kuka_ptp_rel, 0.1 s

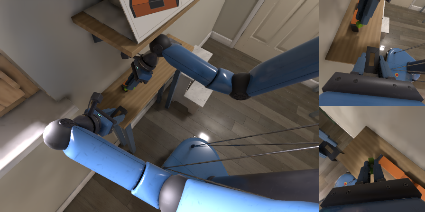R joints -19 18 88 21 -80 143, 579 38 870, 28 46 -84, 84 -54 -1, 15. L joints 15 12 91 45 -105 93, 513 171 869, 7 -69 -72, -99 -11 0, 36. Torso joints 678. Base. Camera 275 276 1394, 24 -42 -88, -76 -64 10

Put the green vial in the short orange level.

R: PTP_REL {A1 2.59, A2 1.21, A3 -2.05, A4 3.16, A5 -1.58, A6 -6.34}
R: GRIP(0.0)
L: GRIP(26.9)
